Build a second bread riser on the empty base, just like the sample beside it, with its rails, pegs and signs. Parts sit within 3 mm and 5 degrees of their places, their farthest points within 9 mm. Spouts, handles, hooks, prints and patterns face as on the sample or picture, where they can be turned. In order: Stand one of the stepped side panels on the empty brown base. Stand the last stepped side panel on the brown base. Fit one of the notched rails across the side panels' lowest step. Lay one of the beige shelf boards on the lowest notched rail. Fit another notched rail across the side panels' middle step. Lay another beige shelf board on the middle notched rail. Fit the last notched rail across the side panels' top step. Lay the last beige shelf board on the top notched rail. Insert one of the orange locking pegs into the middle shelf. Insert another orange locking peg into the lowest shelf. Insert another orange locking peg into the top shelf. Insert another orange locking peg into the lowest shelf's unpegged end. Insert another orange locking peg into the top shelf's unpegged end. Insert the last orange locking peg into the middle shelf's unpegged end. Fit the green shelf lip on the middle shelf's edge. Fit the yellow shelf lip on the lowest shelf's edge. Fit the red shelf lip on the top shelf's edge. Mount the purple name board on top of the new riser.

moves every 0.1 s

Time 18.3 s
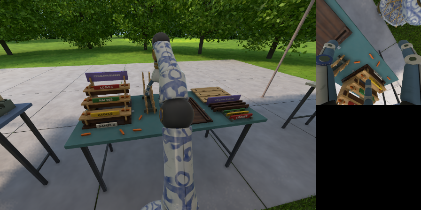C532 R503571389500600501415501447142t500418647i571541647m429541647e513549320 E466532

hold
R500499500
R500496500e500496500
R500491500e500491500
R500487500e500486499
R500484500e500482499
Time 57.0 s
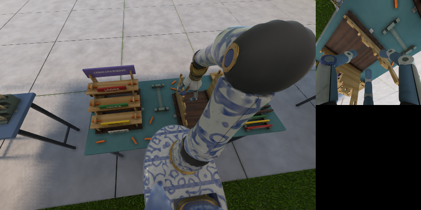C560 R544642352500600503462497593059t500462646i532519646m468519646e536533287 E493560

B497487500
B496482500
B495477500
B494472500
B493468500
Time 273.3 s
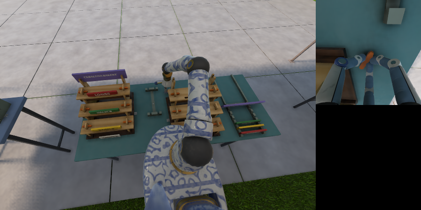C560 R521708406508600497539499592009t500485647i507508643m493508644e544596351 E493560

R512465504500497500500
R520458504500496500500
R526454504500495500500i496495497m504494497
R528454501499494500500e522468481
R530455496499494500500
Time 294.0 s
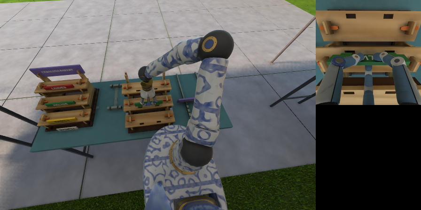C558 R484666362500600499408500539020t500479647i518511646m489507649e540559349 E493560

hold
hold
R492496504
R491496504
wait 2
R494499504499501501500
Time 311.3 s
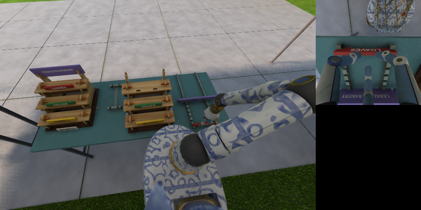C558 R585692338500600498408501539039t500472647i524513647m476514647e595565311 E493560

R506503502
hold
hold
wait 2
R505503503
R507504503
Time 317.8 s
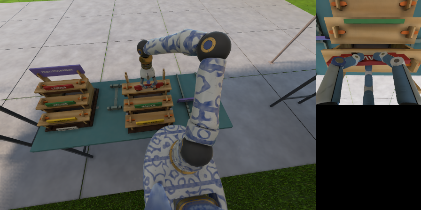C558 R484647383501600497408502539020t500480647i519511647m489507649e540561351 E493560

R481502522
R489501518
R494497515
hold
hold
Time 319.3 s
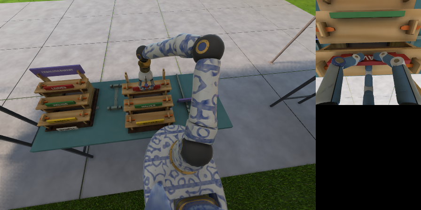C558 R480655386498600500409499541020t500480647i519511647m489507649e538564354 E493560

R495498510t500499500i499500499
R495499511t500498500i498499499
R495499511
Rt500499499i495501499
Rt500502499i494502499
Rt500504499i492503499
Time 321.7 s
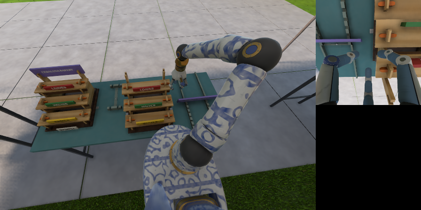C558 R531653386499600500408499540050t500467647i529516647m471517647e568558338 E493560

R545520513
R546521514502500501500
R549522514
R549522515503501500500
R551523515
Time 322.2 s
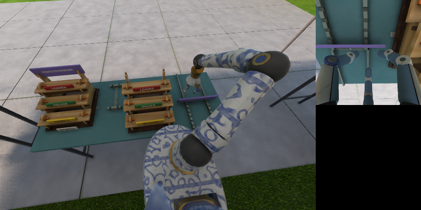C558 R556667387500600499408500539050t500467647i529516647m471517647e580567336 E493560

R551523514502501500500e526488457
R548522513e525488457
R542519513503501499500e520484459
R532513512e516479460
R522507511502501499500
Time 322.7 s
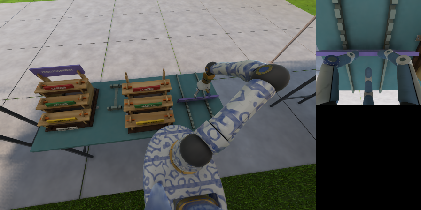C558 R579681388500600500408500539050t500467647i529516647m471517647e589577335 E493560

R514502510
hold
hold
hold
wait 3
R503498508
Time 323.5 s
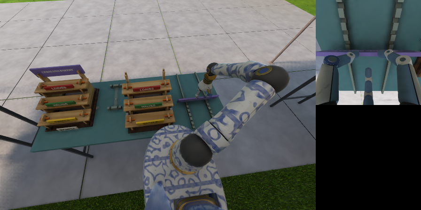C558 R581682389501600501408501539050t500467647i529516647m471517647e590578335 E493560

hold
hold
hold
R505505508
R506511508
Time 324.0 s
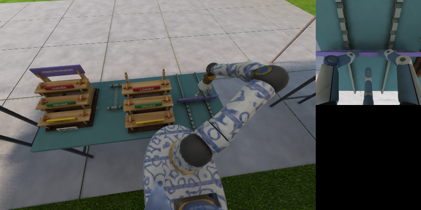C558 R581683388501600500408501539050t500467647i529516647m471517647e590578336 E493560

R506514509
R506514510
R507514511
R508511512
R507507515
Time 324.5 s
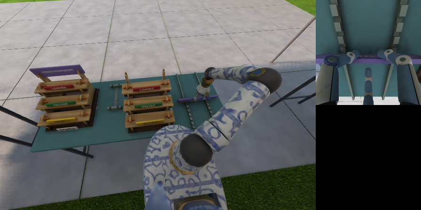C558 R581691389501600500408501539050t500467647i529516647m471517647e590584339 E493560

R507503519
R508500522
R508498523502502499500
R509497522
R510497521
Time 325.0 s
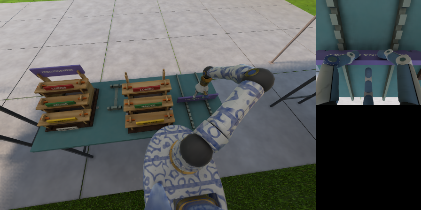C558 R580693393501600500408501539050t500467647i529516647m471517647e589587342 E493560

hold
hold
R511496514
hold
hold
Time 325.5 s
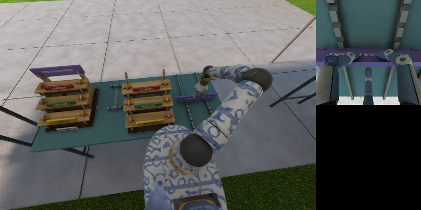C558 R580693395501600500408501539050t500467647i529516647m471517647e588587343 E493560

hold
hold
Rt500503500i499500500m501499500
Rt500505500i495498500m508495502
Rt500504500m510494501
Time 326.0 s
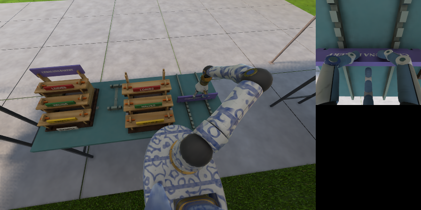C558 R580693395501600500408501539046t500470647i528516647m473515647e588587343 E493560

Rm511494499
Rm514492497
Rm513492496
Rm513493496
Rm511494496
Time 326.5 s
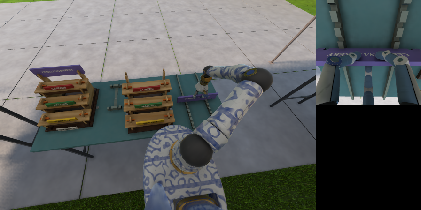C558 R580693395501600500408501539029t500471647i525514647m490505645e588587343 E493560

Rm513492494
Rt500501499i499501499m513492492
Rt500502499i498502499
Rt500504499i497504499
Rt500505498i496505499m512494493
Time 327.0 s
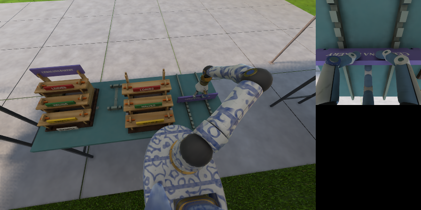C558 R580693395501600500408501539028t500471647i526513646m493504645e588587343 E493560

R510496513t500506498i494506499
R510492513
R509486513
R508475513e510453457
R506464513502501500500
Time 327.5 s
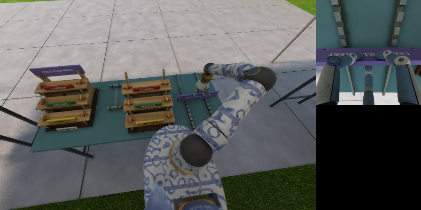C558 R580685395501600500408501539028t500472646i526515646m493505646e588584341 E493560

R502455514t500499501i498498501
R497449515501501501500i497498500
R494445516t500499501i496498500
R491443516i492501499e496444450
R484442518502500501500t500503499i490504498
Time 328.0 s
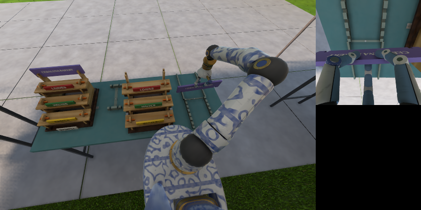C558 R574658398501600501408501539028t500469648i527511648m494503645e583571337 E493560

R479443518502499502500t500505498i488506497
R471447518501498502500
R460450519
R450456519t500502499i501500499
R443462518502497502500i503500499e481455461
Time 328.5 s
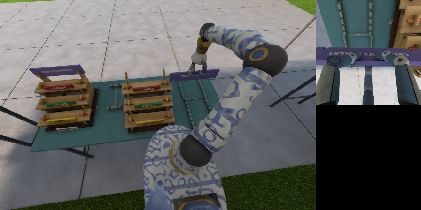C558 R557635401501600500408501540029t500471647i526513647m493504646e573561337 E493560

R438466519t500503499
R436470518502497503500t500504499i498502499
R433473518t500505499i494504500
R435474519502498504500i490506500
R436475521
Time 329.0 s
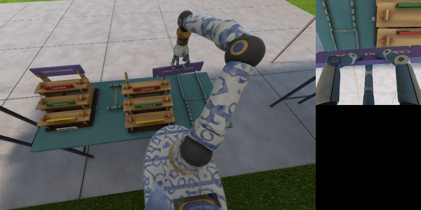C558 R529625404501600500408501540028t500472647i527514647m494505645e560559344 E493560

R440475522503500504500e485466471
R444475524503501505500e488469473
R447475528503502505500e487470475
R447476530504503506500e486471477
R447475533e487473479
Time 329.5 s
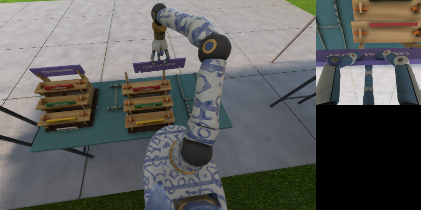C558 R499620408501600500408501540028t500472647i526515647m493505646e542563353 E493560

R450477536504505507500
R456479541505507507500
R466485542506507508500
R477489542
R490490540
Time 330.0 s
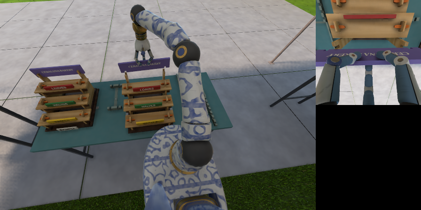C558 R477623411501600500408501539028t500472647i526515647m493505646e523573359 E493560

R499488538
R503483537
hold
R504477536505508507500
hold
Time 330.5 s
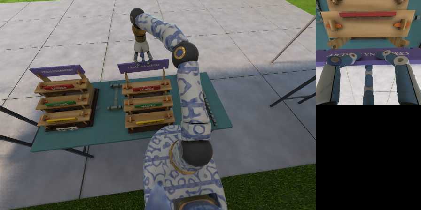C558 R476626412500600500408500540028t500472647i526515647m493505646e522574360 E493560

hold
R505477535
hold
R505478535504507508500
R506480536503508509500
R507482537502508508500
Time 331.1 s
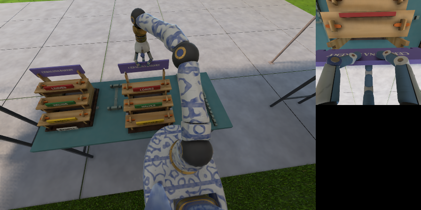C558 R477626412499600500409499541028t500472647i526515647m493505646e523575361 E493560

R506482537
R505483537
R505484537
R505485537
R504486537
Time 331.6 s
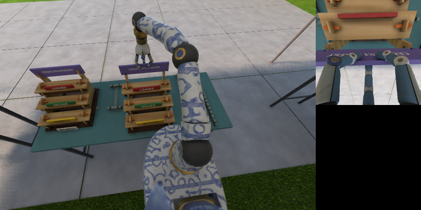C558 R477630412499600497409500541028t500472647i526515647m493505646e523576362 E493560

R504485538t500499500i498499499
R504484538i497499498
R503484538t500499499i496499497
R503484538t500501499i494501497
R504483538t500503498i493503498
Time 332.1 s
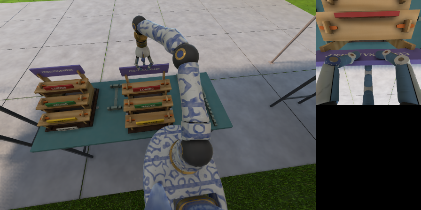C558 R476634412499600497409500541028t500470647i526512646m493504645e523577362 E493560

Rt500505499i492504500
hold
R504477538
hold
R504477537t500501500i499500500m506496497
R504477536t500500499i500500499m501500500
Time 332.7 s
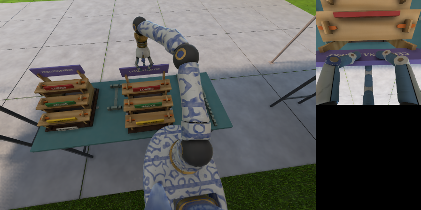C558 R476635412498600497409500541028t500471646i525514647m493505645e524577362 E493560

R504474535t500499500i501501500m499500500
R504468534t500498500i501501500m499500500
R504462535t500497500i502502500m499500499e531454473
R504460537506506507500t500497500i503502500m499501499
R504462543i502501500m499501499
